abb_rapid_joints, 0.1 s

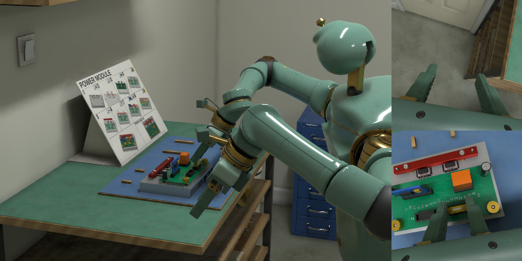R joints 125 54 -106 131 -149 102 64, 541 -238 85, 54 -15 -83, -28 -96 0, 28. L joints 121 82 -79 126 -122 96 4, 517 349 183, 54 -11 -83, -21 -98 -1, 60. Torso joints 162. Camera 491 1568 702, 3 -96 -29, -100 -3 1
T_ROB_R: MoveAbsJ [125.1,53.6,-105.5,130.8,-148.6,101.6,64.2], vmax, fine, tool0;
T_ROB_R: g_MoveTo 27.9;
T_ROB_L: MoveAbsJ [120.7,82.4,-79.2,125.7,-121.8,95.8,3.7], vmax, fine, tool0;
T_ROB_L: g_MoveTo 59.8;
Set_torso [162.3];

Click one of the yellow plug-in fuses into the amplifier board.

T_ROB_R: MoveAbsJ [124.6,53.8,-105.7,130.7,-149.0,101.2,64.4], vmax, fine, tool0;
T_ROB_R: g_MoveTo 18.0;
T_ROB_L: MoveAbsJ [120.7,82.2,-79.2,125.6,-121.9,95.9,3.7], vmax, fine, tool0;
